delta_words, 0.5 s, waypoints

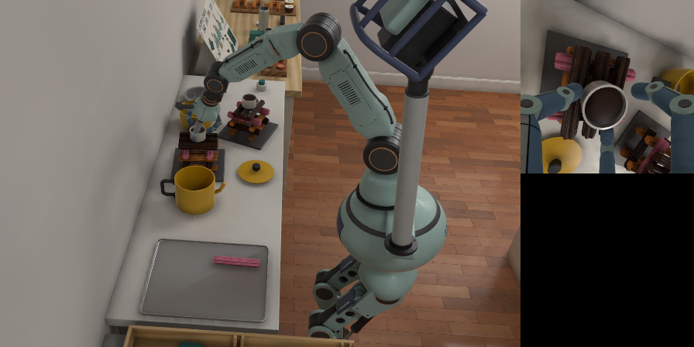R -159 1036 1507, -28 93 25, 26 -18 95, 63, tips 0 -40 147, 34 19 146, -34 19 146. Base. Camera 2036, 3 63 78, 100 -5 0

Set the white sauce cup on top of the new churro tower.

R right 35 up 64 near 15 open 1t500500500i500500500m500500500 B500500500
